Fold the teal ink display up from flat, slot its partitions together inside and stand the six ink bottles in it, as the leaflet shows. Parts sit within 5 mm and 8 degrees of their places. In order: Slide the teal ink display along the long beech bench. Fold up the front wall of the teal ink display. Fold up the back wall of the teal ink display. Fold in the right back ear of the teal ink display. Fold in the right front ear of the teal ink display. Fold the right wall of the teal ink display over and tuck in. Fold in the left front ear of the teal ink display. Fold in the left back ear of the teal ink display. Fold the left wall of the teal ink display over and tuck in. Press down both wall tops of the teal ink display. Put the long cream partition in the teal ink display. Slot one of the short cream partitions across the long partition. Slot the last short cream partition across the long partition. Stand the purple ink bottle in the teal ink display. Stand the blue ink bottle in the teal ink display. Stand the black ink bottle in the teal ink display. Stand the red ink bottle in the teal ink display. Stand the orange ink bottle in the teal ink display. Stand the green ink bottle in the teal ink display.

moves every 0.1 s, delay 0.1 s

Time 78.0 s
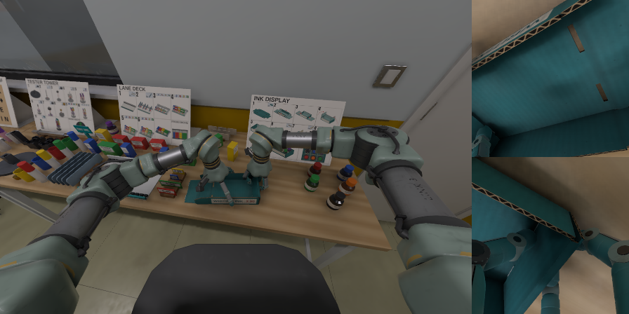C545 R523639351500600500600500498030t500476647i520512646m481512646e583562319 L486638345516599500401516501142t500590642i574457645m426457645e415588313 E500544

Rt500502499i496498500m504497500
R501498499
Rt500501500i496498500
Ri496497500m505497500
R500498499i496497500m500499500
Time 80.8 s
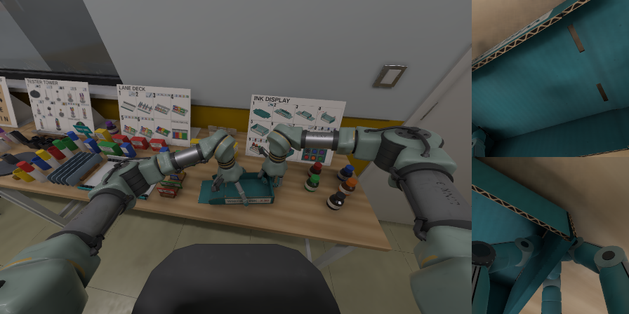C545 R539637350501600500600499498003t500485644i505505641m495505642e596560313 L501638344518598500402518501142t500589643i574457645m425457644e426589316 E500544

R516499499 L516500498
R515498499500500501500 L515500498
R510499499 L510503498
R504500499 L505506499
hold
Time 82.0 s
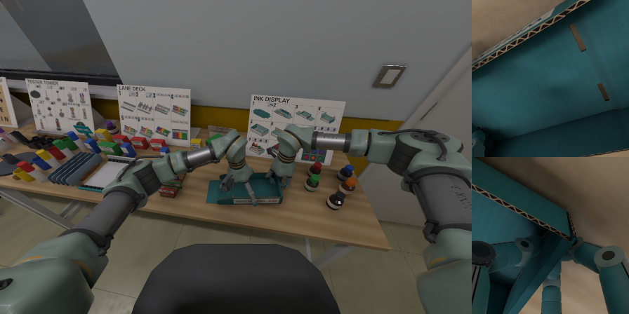C545 R546638350500600500600500498003t500485644i505505641m495505642e601560311 L508638344516599500401516501142t500590642i574457645m425457644e434589317 E500544

L499496499t500507495i510494492m491494493
L498492499500500498500t500508495m492495493
L495482498500500503500t500505496
L492473499500500508500t500502499
L490467499501501511500i501499499
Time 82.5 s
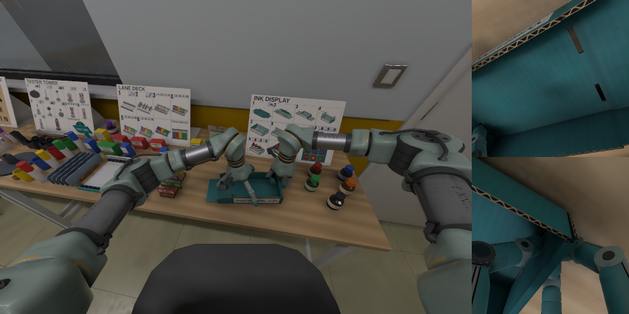C545 R546638350500600500600500498003t500485644i505505641m495505642e601560310 L507636344517599500401517501142t500598636i584452637m416452637e433587317 E500544

L489467498501504511500
L490471492504515507500t500499500
L491475487507527502500
L492480483509536498500
L494484483510536496500
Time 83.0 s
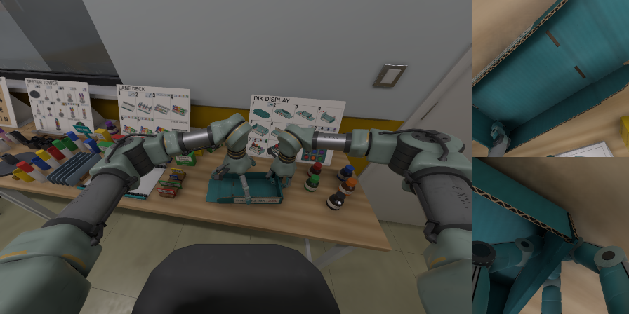C545 R546638350500600500600500498003t500485644i505505641m495505642e601560310 L502621341505600505403504524142t500598636i584451636m415451636e433572321 E500544

L496490488507525497500
hold
hold
hold
L500499499
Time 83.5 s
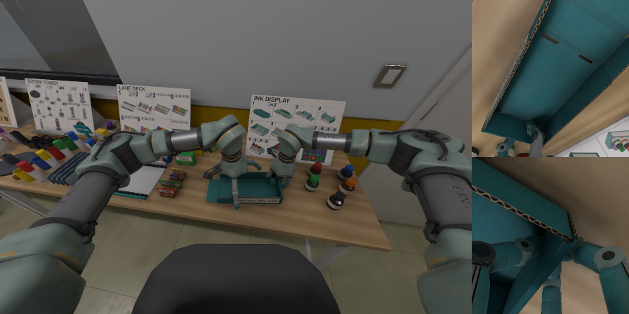C545 R546638350500600500600500498003t500485644i505505641m495505642e601560310 L502618338510599511414503551142t500598636i585451636m415451636e427569321 E500544

Lt500499501m501500501
Lt500487509i491505507m505503505
Lt500454519i467517518m532519518
Lt500423517i446527519m552531520
Lt500403497i438531512m557534514
Lt500415478i454523503m541524505
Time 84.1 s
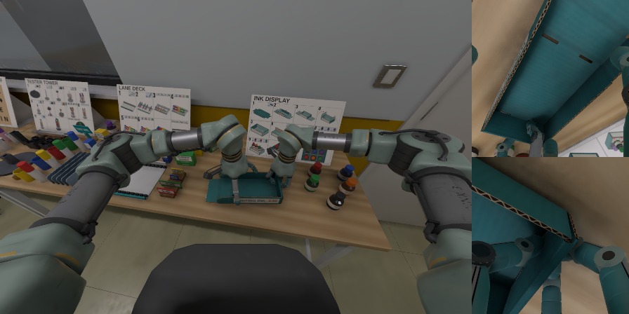C545 R546638350500600500600500498003t500485644i505505641m495505642e601560310 L502618338510599511414503551114t500555655i559464652m439465651e427569321 E500544

Ri474482473 Li475513499m521512500
Rm527482472 Li495503500
Ri475482473m526482472 Lt500495496i499502498m509505496
Lt500510506i496505486m510506485
Ri476482473m525482472 Lt500522511i497506466m507504466
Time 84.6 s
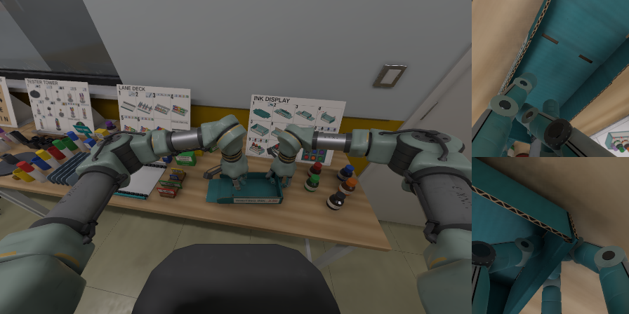C545 R546638350500600500600500498003t500485644i505505641m495505642e601560310 L502618338510599511414503551033t500471634i516486656m480489656e427569321 E500544

Ri477482474m524482473 Lt500524511i501504458m498498459
Lt500521509i506499467m493495468
Ri478482474m523482473 Lt500515507i503496481
Rm522482473 Lt500507502i504497497m497497497
Ri479482474 Lt500502500i502498498m499499498
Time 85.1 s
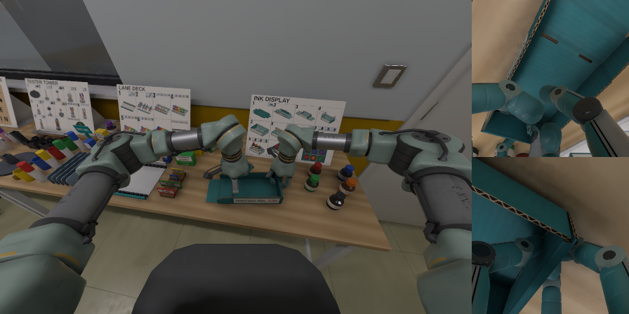C545 R546638350500600500600500498003t500485644i505505641m495505641e601560310 L502618338510599511414503551008t500498647i514492610m485491611e427569321 E500544

Rt500524485i480484478m521483477 L503499498501502499500
Rt500519489i484487485m517486484 L523500495506510498500
Rt500514493i489490491m512490490 L547500492511519497500
Rt500511495i492492494m509491494 L563501489515525497500
Rt500509496i494493496m507493495 L567501489517526497500
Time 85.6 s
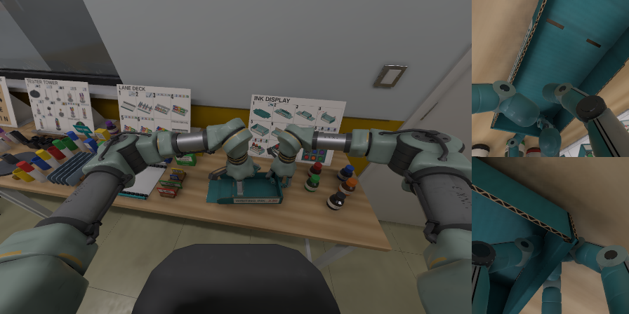C545 R546638350500600500600500498003t500485644i505505640m495505641e602560310 L510619337514598515420502560009t500500647i516490608m484490609e433570322 E500544

Rt500508497i495494497m506494497 L565503490518524498500e549492503
Rt500507497i496495498m505495497 L560506491516521499500e548487501
Rt500506498m504495498 L546514494511515499500e540491499
Ri497496498 L531520495506508499500e527504497
Ri496496498 L515520498
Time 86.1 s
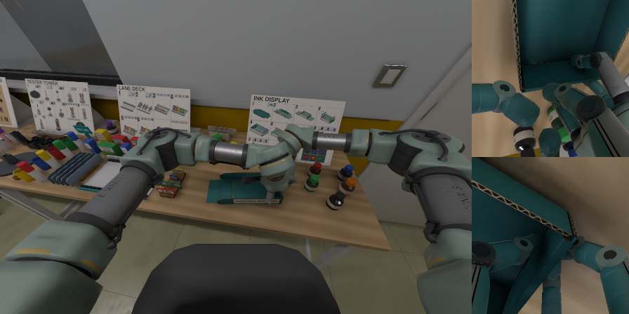C545 R546638350499600500600501498005t500484645i506505642m494505642e601560310 L539622334524592532447485583009t500500647i516490608m484490609e454567323 E500544

L505514499
R499499499m505496498 L499509500
R499500499i496496498 L498509498e501504499
R499501499 L499512498e500500500
R499501499t500507497 L499514497e501500500
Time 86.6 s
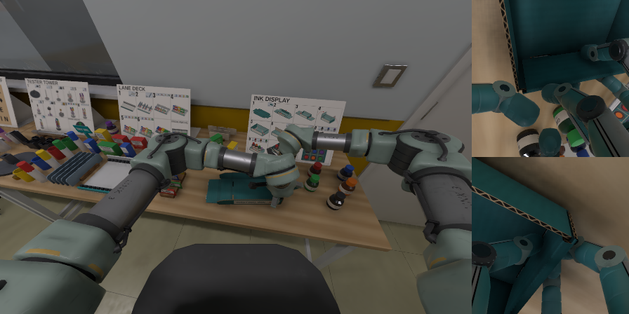C545 R546638350500600500600500498006t500484645i506505643m494505643e601560310 L543628334526590534448483584010t500499646i516490608m484490609e458569322 E500544

Rm505495497 L498514497e501506499
Ri495495497 Lt500502502e500507499
Rt500507497
hold
Ri494496497
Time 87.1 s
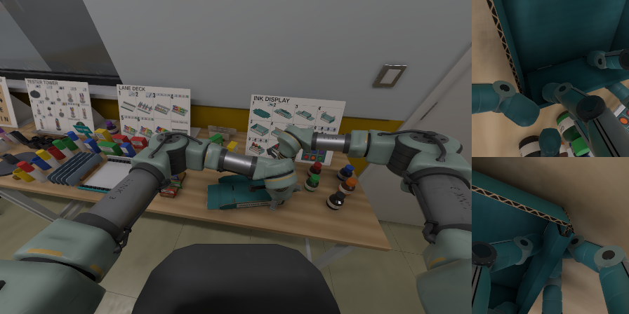C545 R546639350499600500600501498005t500484646i507505644m495506644e601560310 L543632334526591533448484584010t500500647i516490608m484490609e458569322 E500544

hold
L499498498
hold
L499498498t500499499
hold
Rt500508496m503494497
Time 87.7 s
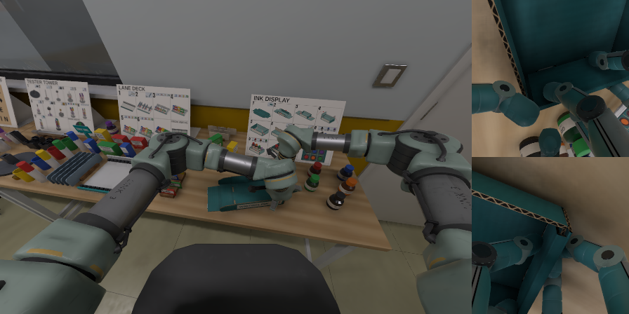C545 R546639350500600500600500498005t500484646i507505644m495506644e601560310 L543632333526591533448484584010t500501647i516490608m484490609e458569322 E500544

L499498499
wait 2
Rt500504498i497498498m501497499 L497485499500496500500
R499498499t500499500i499500500m501500500 L494472498500491500500t500499500
Rt500499500i501501500m499501500 L484464494497484499500
R499495499500499499500t500498500i503501500m498502500 L471469490492479497500
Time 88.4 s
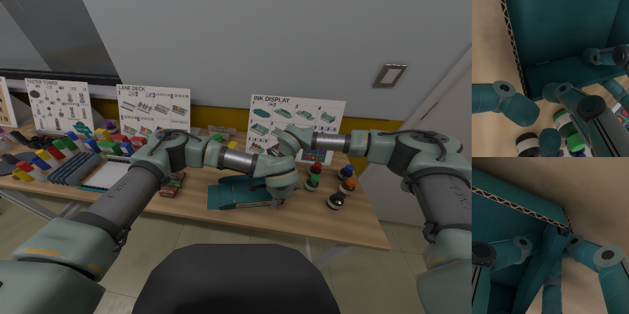C545 R546639350500600500600500498006t500483646i507505644m494506644e601560310 L542627333524591534444484581009t500500647i516490608m484490609e459565323 E500544

R498482500500495499500t500497500i503502500m496502500 L453478485486471495500
R495468500500491500500t500494500i508504501m490504501 L439488481481465494500t500501500
R488463497500490502500i509505502m489504502 L430495477478461494500
R481467492500491505500t500499501i508504502m491503502 L428497476478460496500
R472479485499494509500t500501500 L429497476479459498500
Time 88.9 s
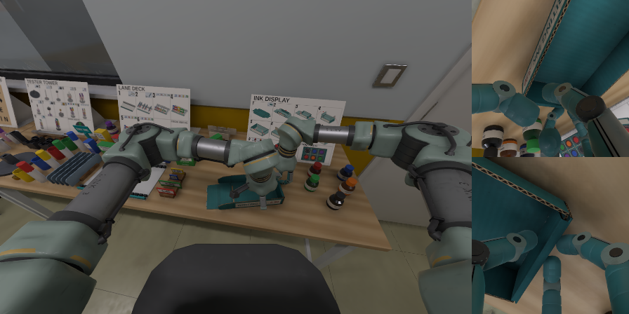C545 R544630350499600500600501507022t500477646i514509645m486510645e600554311 L520618326517596523412504548009t500500647i516490608m484490609e441564324 E500544

R467491480498498511500t500501500i503501501m497501501 L432499477480461500500
R469507480498500511500 L445512481483468501500
R476519484499500508500 L461524487488478502500
R487530491499500505500 L480523492494488502500
R495534496 L493511497498495501500
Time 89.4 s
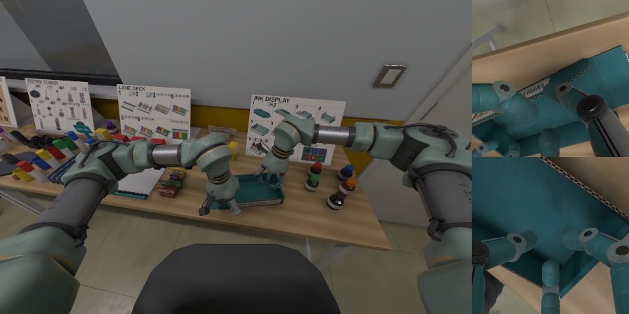C545 R531628343485599498598515512029t500477646i519511647m481512646e601558311 L493622317512599503401512492009t500500647i516490608m484490609e417574318 E500544

R499530498
R500522499
R500516499501500500500
R500514499
R500513498 L499499499
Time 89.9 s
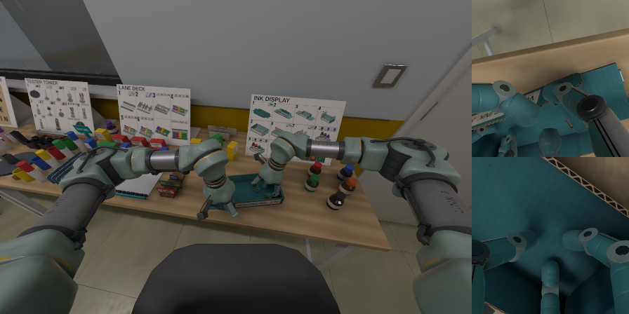C545 R529640343483598498598517512028t500477646i519511646m480511646e600566311 L491625316511599501401511488010t500500647i516490608m484490609e415577316 E500544

Ri502502501
Ri502503502
Rm499503503
Ri502504503
Ri503505503m500504504
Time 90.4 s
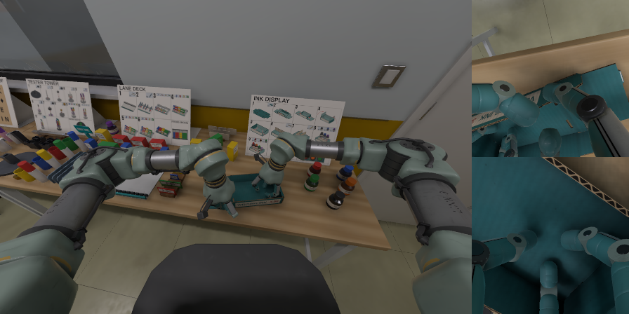C544 R530640344483599499598517512028t500477646i519509645m480510645e599566312 L491625317511599501401511488010t500500647i516490608m484490609e415577317 E500544

hold
Ri503505503m500504504 L500500501
R499512498i503506503m499505504 L500500502
hold
Ri503506503 L500500501
Rm498505504
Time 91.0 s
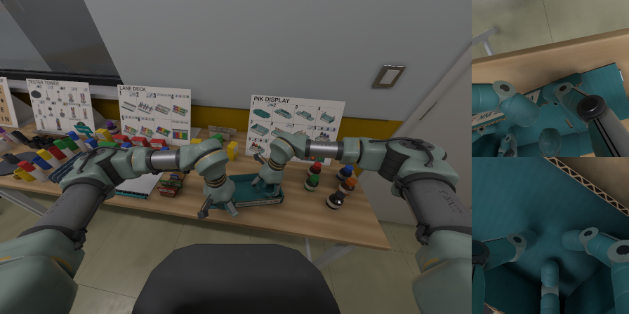C544 R530640344483599498598517512028t500477646i519511646m481511646e599566312 L491625318511599501401511488010t500500647i516490608m484490609e415577318 E500544

Ri504506504
hold
R500513498m498505504 L498507502500501500500
Ri505506503 L494523505500502500500
Ri506506503m498505504 L492530514500503500500
L494522529
Rm497505504 L502508538
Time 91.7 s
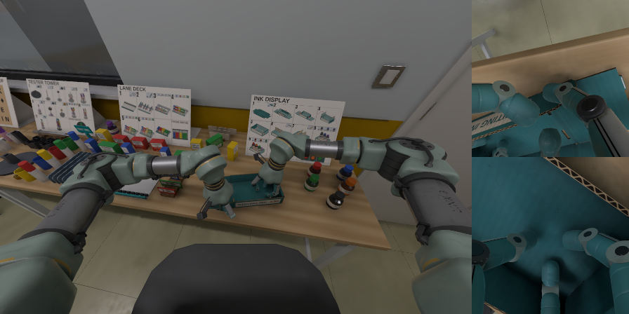C544 R530640344484599498598517512029t500477646i519511647m481511646e599566312 L489633321511599501401511490009t500500647i516490608m484490609e414581316 E500544

Ri506506503 L515501539
L527499531500500500500
L536499519
Rm496504503 L537500507t500499500
Ri507506503 L534500497
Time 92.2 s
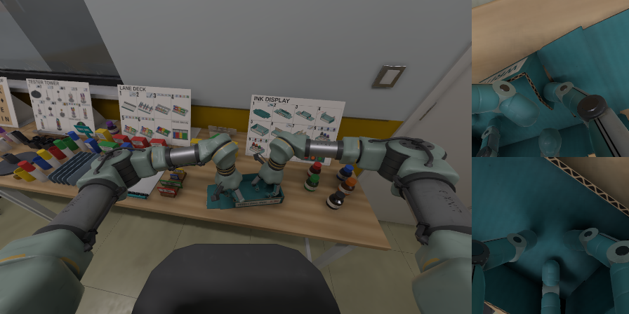C544 R529640344484599498598516512029t500477646i519511647m481512647e599566312 L499634335510599500401510491010t500501647i516490608m484490609e423580319 E500544

L525500493
Rm496505504 L514500494t500498499
Rm495505504 L502491499
L491473505
Ri508507503 L487464508
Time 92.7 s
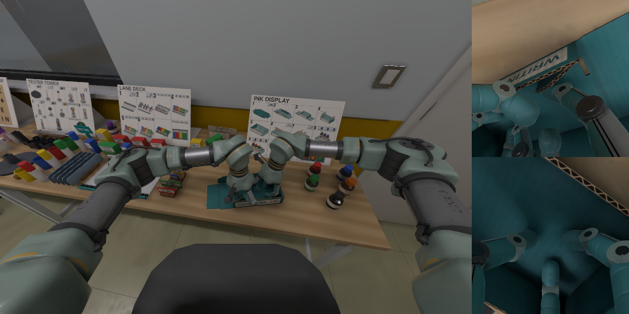C544 R529640344483599498598517512029t500477646i519511646m481511646e599566312 L507633333510599501401510491010t500500647i516490608m484490609e432580321 E500544

L491474506
Lt500501500
Ri508507503m494505504
hold
Ri509507503
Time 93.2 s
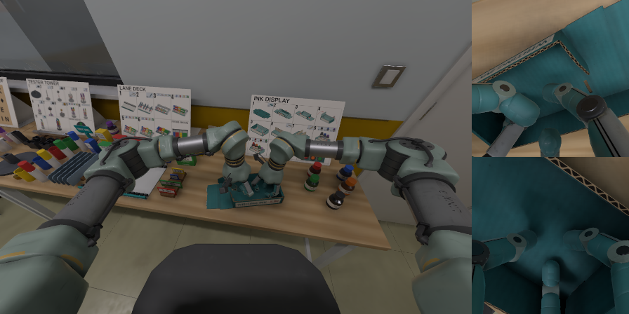C544 R529640344483599498598517512029t500477646i519511646m481512646e599566312 L504624335511599501401511491009t500500646i516490608m484490609e429574322 E500544

L499499500
Rm493505504
L498499503500501500500
L485500520501511500500
Rm492505504 L469501542503523500500
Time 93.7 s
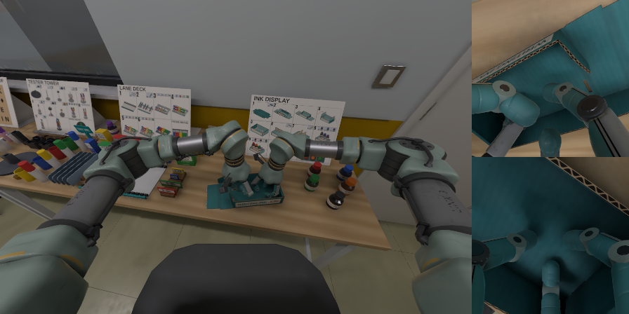C544 R529640344484599498598517512029t500477646i519511646m481512646e599566312 L504624336511599501401511492009t500500647i516490608m484490609e429574322 E500544

Ri509507504 L457502557503532500500
L456503559504534500500
Ri510507504m492505505 L465516546503527500500
L477530528503516500500
L492530498500494500500
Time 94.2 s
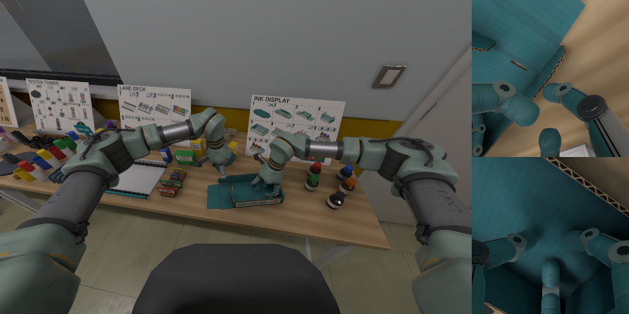C544 R530640344484599498598516512029t500477646i519512646m481512646e599566312 L487628359511599500407510536010t500500647i516490608m484490609e421568321 E500544

Rm492505505 L503515475498472500500
Ri511507504m491505505 L517503465496462500500
L527500468496464500500
L537500482497477500500t500499500
L540500495
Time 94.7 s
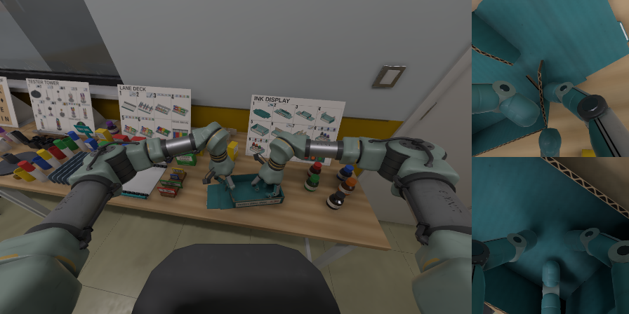C544 R530640344484599498598516512029t500477646i519512646m481512646e599566312 L492634348511599501401511496010t500501647i516490608m484490609e421576319 E500544

Ri511507504 L536500506
Rm490504505 L528500511
Ri512507505 L517500510t500498499
L507497506
L497482498
